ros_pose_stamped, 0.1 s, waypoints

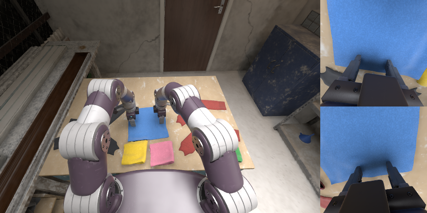R 519 -5 841, -1 0 -100, 99 11 -1, 66. L 500 174 840, -1 1 -100, -99 -12 1, 66. Base. Head 0 52. Camera 20 1 1599, 61 0 -79, 0 -100 0
right_pose: {position: {x: 0.5186, y: -0.0055, z: 0.8411}, orientation: {x: -0.669, y: -0.744, z: 0.002, w: 0.003}}
right_gripper: {position: 0.0657}
left_pose: {position: {x: 0.4999, y: 0.1741, z: 0.8397}, orientation: {x: -0.749, y: 0.662, z: 0.008, w: 0.000}}
left_gripper: {position: 0.0663}
base: {forward: 0.0000, left: 0.0000, turn_left: 0.000}
head: {pan: -0.001, tilt: 0.906}

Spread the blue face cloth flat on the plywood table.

right_pose: {position: {x: 0.5142, y: -0.0058, z: 0.8440}, orientation: {x: -0.666, y: -0.746, z: 0.002, w: 0.003}}
left_pose: {position: {x: 0.4953, y: 0.1739, z: 0.8429}, orientation: {x: -0.752, y: 0.659, z: 0.007, w: 0.001}}
base: {forward: -0.0005, left: -0.0009, turn_left: 0.001}
head: {pan: -0.005, tilt: 0.908}
